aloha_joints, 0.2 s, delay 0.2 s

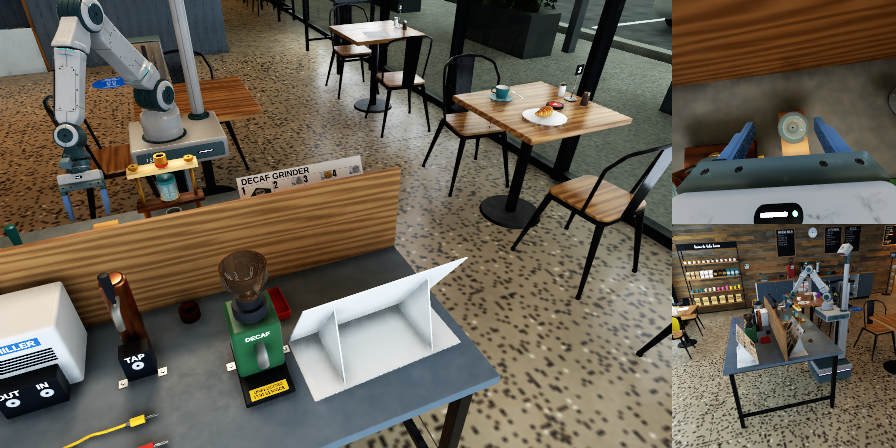R joints 39 31 6 119 67 14 84, 532 -251 230, 49 -2 -87, -5 -100 0, 84. Torso joints 607. Base. Camera 1790 10 949, -75 31 -58, 38 92 -1
[0.681, 0.536, 0.100, 2.070, 1.170, 0.236, 1.474, 0.76, 0.607, 0.000, 0.000, 0.000]

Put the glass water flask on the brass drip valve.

[0.779, 0.660, 0.207, 2.032, 1.282, 0.124, 1.344, 0.76, 0.607, 0.000, 0.000, 0.000]
